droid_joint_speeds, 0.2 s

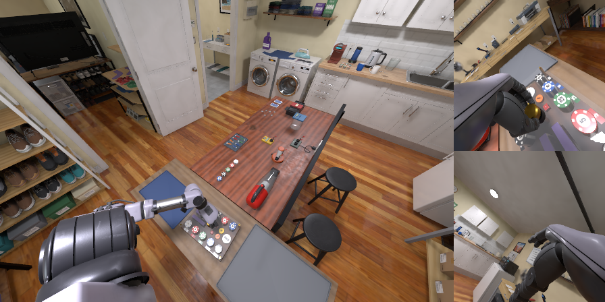R joints -52 32 129 -120 -32 141, 317 -250 429, 88 0 -47, 47 0 88, 96, tips 15 -12 123, 26 105 124, 5 106 125, -16 106 122, -40 102 103. L joints -27 36 107 69 -63 -76, 252 340 120, 1 1 -100, -30 95 0, 25, tips 15 -26 124, 22 -66 125, 5 -65 125, -12 -43 56, -28 -40 51. Torso joints 787. Base. Head 59 48. Camera 200 68 998, 34 57 -74, 86 -51 0

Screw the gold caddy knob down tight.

[0.00, 0.00, 0.00, 0.00, 0.00, 0.00, 0.00, 0.000, 0.000, 0.000, 0.000, 0.000, 0.000, 0.000, 0.000, 0.000, 0.000, 0.000, 0.000, 0.000, 0.000, 0.000, 0.64, -0.33, -0.36, -0.22, -1.56, -1.48, 0.89, 0.000, 0.000, 0.000, 0.000, 0.000, 0.000, 0.000, 0.000, 0.000, 0.000, 0.000, 0.000, 0.000, 0.000, 0.000, 0.000, 0.000, 0.000, 0.00, 0.00, 0.00]
